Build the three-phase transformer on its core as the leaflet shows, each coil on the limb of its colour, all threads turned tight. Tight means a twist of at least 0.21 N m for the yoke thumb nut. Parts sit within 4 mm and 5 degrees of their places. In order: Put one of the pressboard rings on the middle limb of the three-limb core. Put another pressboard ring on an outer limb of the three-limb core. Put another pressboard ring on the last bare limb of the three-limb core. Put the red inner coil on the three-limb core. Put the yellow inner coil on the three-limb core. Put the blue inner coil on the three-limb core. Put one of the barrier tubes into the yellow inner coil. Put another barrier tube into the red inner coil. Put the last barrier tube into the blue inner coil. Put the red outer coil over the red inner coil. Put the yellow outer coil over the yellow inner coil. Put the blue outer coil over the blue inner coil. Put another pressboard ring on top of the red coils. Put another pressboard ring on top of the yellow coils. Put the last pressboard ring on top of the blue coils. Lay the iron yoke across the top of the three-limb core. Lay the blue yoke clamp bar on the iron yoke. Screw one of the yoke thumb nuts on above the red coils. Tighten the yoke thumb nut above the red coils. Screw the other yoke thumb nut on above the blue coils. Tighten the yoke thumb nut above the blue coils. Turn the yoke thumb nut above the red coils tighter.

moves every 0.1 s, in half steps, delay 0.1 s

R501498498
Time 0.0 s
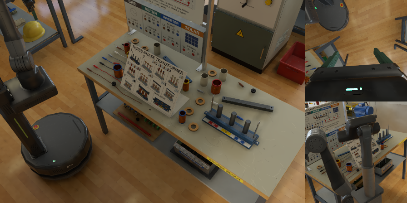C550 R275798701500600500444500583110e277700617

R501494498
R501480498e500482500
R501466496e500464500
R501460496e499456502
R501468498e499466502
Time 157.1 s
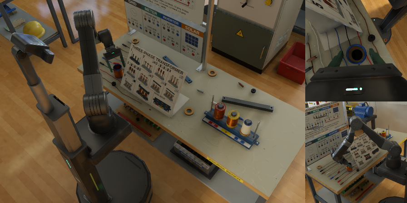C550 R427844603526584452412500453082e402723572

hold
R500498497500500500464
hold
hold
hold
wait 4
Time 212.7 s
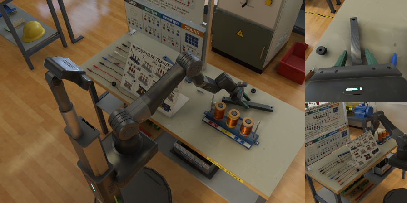C550 R627855529568570477468500405055e531750512

hold
R497498500500500500460
R497498500500500500490
R497498500500500500490
R497498500500500500490
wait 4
R497476500
R496452498
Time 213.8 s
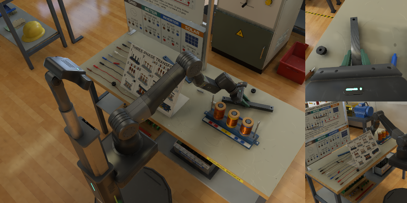C550 R627855529568570477468500405028e531749512

R490418490501504499500
R481392480502508496500
R471390470499514496500
R467400463497518497500
R464410454499520499500
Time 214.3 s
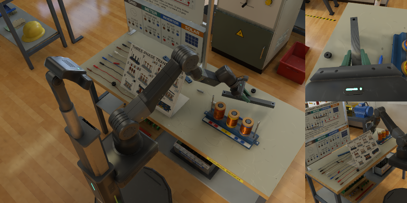C550 R623835524565570472461500408028e522733507

R461412448500520497500
R457412444500522497500
R456414445500524497500
R457420447500524497500
R459430451497522497500
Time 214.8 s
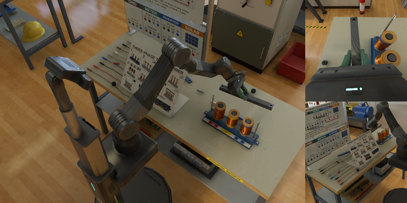C550 R612815510558570459443500418028e511718500

R468446461497516497500
R479462476499510499500
R489476488
R494486497500502497500
hold
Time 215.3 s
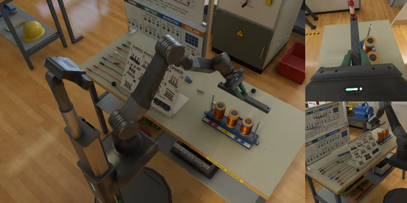C550 R607806502554570453434500425028e508713497

hold
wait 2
R494488500
R494488500497500497500
hold
hold
